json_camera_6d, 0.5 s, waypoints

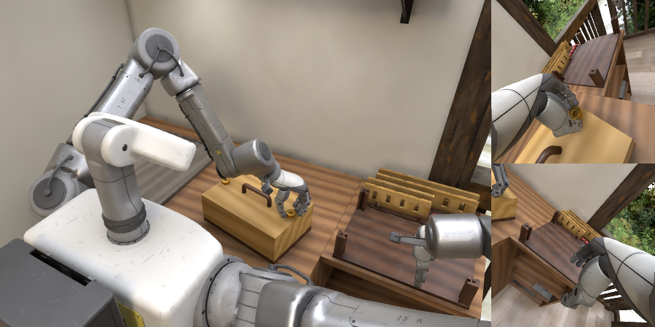R 389 232 866, 2 82 57, 41 -53 74, 70, tips 12 8 134, 25 94 136, 6 94 135, -11 94 131. L 131 138 1096, 2 82 57, -95 19 -25, 30, tips 15 -28 134, 25 -74 135, 6 -74 135, -11 -74 132. Base. Camera 866, -2 -82 -57
{"right": {"position": [0.389, 0.232, 0.866], "rotation": [-0.910, -0.223, 0.348, 0.413, -0.526, 0.743], "gripper": 0.070, "thumb": [0.012, 0.008, 0.134], "index": [0.025, 0.094, 0.136], "middle": [0.006, 0.094, 0.135], "ring": [-0.011, 0.094, 0.131]}, "left": {"position": [0.131, 0.138, 1.096], "rotation": [0.312, 0.537, -0.784, -0.950, 0.191, -0.248], "gripper": 0.030, "thumb": [0.015, -0.028, 0.134], "index": [0.025, -0.074, 0.135], "middle": [0.006, -0.074, 0.135], "ring": [-0.011, -0.074, 0.132]}, "base": [0.000, 0.000, 0.000]}

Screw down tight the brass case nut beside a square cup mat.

{"right": {"position": [0.389, 0.232, 0.866], "rotation": [-0.910, -0.223, 0.348, 0.413, -0.526, 0.743], "gripper": 0.070, "thumb": [0.011, 0.007, 0.134], "index": [0.025, 0.094, 0.136], "middle": [0.006, 0.093, 0.135], "ring": [-0.011, 0.094, 0.131]}, "left": {"position": [0.131, 0.138, 1.096], "rotation": [0.312, 0.537, -0.784, -0.950, 0.191, -0.248], "gripper": 0.019, "thumb": [0.015, -0.029, 0.134], "index": [0.025, -0.065, 0.135], "middle": [0.006, -0.065, 0.135], "ring": [-0.011, -0.063, 0.132]}, "base": [0.000, 0.000, 0.000]}
